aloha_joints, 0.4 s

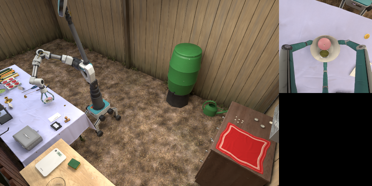R joints -48 140 34 100 -66 57 142, 544 -219 807, 0 0 -100, 21 98 0, 99, tips 0 -57 199, 48 27 199, -49 27 199. Torso joints 247. Base. Camera 963 1598 2292, -57 -46 -68, -63 77 0
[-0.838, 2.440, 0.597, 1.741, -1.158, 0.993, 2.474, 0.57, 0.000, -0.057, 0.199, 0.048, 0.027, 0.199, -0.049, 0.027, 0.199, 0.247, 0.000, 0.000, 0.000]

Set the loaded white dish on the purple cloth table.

[-0.907, 2.459, 0.580, 1.727, -1.193, 0.924, 2.493, 0.48, 0.000, -0.047, 0.199, 0.036, 0.019, 0.198, -0.037, 0.019, 0.198, 0.247, 0.000, 0.000, 0.000]
